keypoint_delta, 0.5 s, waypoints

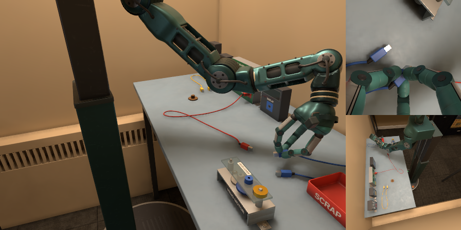R 274 406 571, -52 85 6, -31 -26 91, 7, tips 0 -12 152, 7 4 150, -13 8 152. Base. Camera 461, -3 44 90, 100 6 0

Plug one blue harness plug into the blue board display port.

R501499501497498506501502492t499517490i488493493m519484486 B449496582
